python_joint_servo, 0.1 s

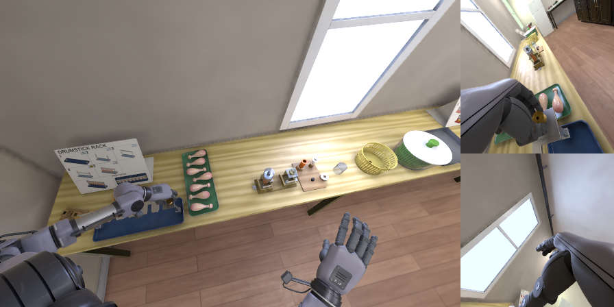R joints -25 3 138 164 14 -164, 447 -165 519, 89 -5 -45, 45 1 89, 96, tips 15 -12 123, 26 105 124, 5 106 125, -16 106 122, -40 102 103. L joints -38 49 106 62 -29 -31, 275 432 196, 0 0 -100, -86 51 0, 18, tips 15 -30 124, 22 -63 125, 5 -63 125, -12 -43 56, -28 -40 51. Torso joints 783. Base. Camera 218 38 1043, 45 30 -84, 55 -83 0
right.servo_j([-0.430, 0.053, 2.405, 2.858, 0.241, -2.857])
right.gripper.move(0.096)
right.move_thumb(0.015, -0.012, 0.123)
right.move_index(0.026, 0.105, 0.124)
right.move_middle(0.005, 0.106, 0.125)
right.move_ring(-0.016, 0.106, 0.122)
right.move_little(-0.040, 0.102, 0.103)
left.servo_j([-0.664, 0.849, 1.857, 1.075, -0.514, -0.549])
left.gripper.move(0.018)
left.move_thumb(0.015, -0.030, 0.124)
left.move_index(0.022, -0.063, 0.125)
left.move_middle(0.005, -0.063, 0.125)
left.move_ring(-0.012, -0.043, 0.056)
left.move_little(-0.028, -0.040, 0.051)
torso.move(0.783)
base.move(0.000, 0.000, 0.000)

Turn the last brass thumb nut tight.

right.servo_j([-0.430, 0.053, 2.406, 2.857, 0.243, -2.856])
left.servo_j([-0.550, 0.916, 1.770, 1.468, -0.751, -1.115])
left.gripper.move(0.004)
left.move_thumb(0.017, -0.059, 0.112)
left.move_index(0.021, -0.049, 0.120)
left.move_middle(0.005, -0.047, 0.118)
left.move_little(-0.027, -0.040, 0.051)
